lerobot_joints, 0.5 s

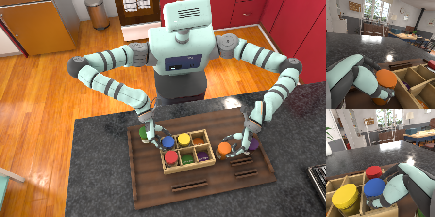R joints 122 83 -102 127 -151 48 -46, 579 -135 91, 34 72 -61, 90 -43 -1, 32, tips 13 8 105, 13 68 105, 5 38 53. L joints 90 71 -65 101 -100 33 -115, 631 96 84, 0 -82 -57, -100 0 0, 32, tips 13 -8 105, 13 -69 106, 5 -36 62. Torso joints 141. Base. Camera 928 -144 856, -56 1 -83, 10 99 -5
{"right_j1.pos": 122.0, "right_j2.pos": 83.2, "right_j3.pos": -102.3, "right_j4.pos": 127.0, "right_j5.pos": -151.2, "right_j6.pos": 47.6, "right_j7.pos": -45.7, "right_grip.pos": 40, "right_thumb_x.pos": 13.4, "right_thumb_y.pos": 7.7, "right_thumb_z.pos": 104.6, "right_index_x.pos": 12.8, "right_index_y.pos": 67.6, "right_index_z.pos": 105.4, "right_middle_x.pos": 5.4, "right_middle_y.pos": 37.9, "right_middle_z.pos": 52.5, "left_j1.pos": 89.9, "left_j2.pos": 71.0, "left_j3.pos": -65.4, "left_j4.pos": 100.9, "left_j5.pos": -99.7, "left_j6.pos": 32.9, "left_j7.pos": -114.6, "left_grip.pos": 39, "left_thumb_x.pos": 12.6, "left_thumb_y.pos": -8.3, "left_thumb_z.pos": 104.9, "left_index_x.pos": 12.9, "left_index_y.pos": -69.0, "left_index_z.pos": 105.7, "left_middle_x.pos": 5.1, "left_middle_y.pos": -36.2, "left_middle_z.pos": 62.0, "t1.pos": 141.5, "forward.pos": 0.0, "left.pos": 0.0, "turn_left.pos": 0.0}

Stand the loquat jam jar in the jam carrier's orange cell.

{"right_j1.pos": 130.3, "right_j2.pos": 85.0, "right_j3.pos": -102.8, "right_j4.pos": 126.6, "right_j5.pos": -141.1, "right_j6.pos": 49.9, "right_j7.pos": -51.7, "right_grip.pos": 61, "right_thumb_x.pos": 13.3, "right_thumb_y.pos": -2.7, "right_thumb_z.pos": 104.7, "right_index_x.pos": 12.8, "right_index_y.pos": 80.2, "right_index_z.pos": 105.4, "right_middle_x.pos": 5.4, "right_middle_y.pos": 37.6, "right_middle_z.pos": 58.7, "left_j1.pos": 89.7, "left_j2.pos": 71.0, "left_j3.pos": -65.4, "left_j4.pos": 101.0, "left_j5.pos": -99.7, "left_j6.pos": 32.8, "left_j7.pos": -114.7, "left_grip.pos": 18, "left_thumb_x.pos": 13.6, "left_thumb_y.pos": -21.3, "left_thumb_z.pos": 103.0, "left_index_x.pos": 14.8, "left_index_y.pos": -51.2, "left_index_z.pos": 102.7, "left_middle_x.pos": 5.1, "left_middle_y.pos": -36.2, "left_middle_z.pos": 59.0, "t1.pos": 142.3, "forward.pos": 0.0, "left.pos": -0.1, "turn_left.pos": 0.0}
